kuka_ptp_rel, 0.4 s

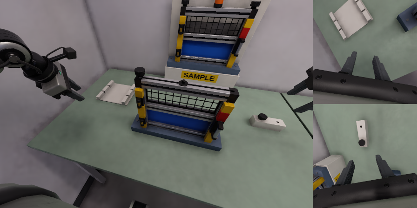R joints 122 63 -122 99 -86 70 117, 506 -344 216, 32 0 -95, -94 -11 -32, 54. L joints 129 98 -120 128 -102 79 -16, 377 390 195, 42 0 -91, -67 -68 -31, 41. Torso joints 405. Base. Head 15 45. Camera 118 21 480, 68 18 -71, 26 -97 0

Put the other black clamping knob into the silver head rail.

R: PTP_REL {A1 -5.45, A2 -5.47, A3 -0.37, A4 -8.79, A5 3.86, A6 -0.89, A7 -34.81}
L: PTP_REL {A1 -0.05, A2 0.05, A3 -0.05, A4 0.08, A5 -0.10, A6 -0.06, A7 0.05}
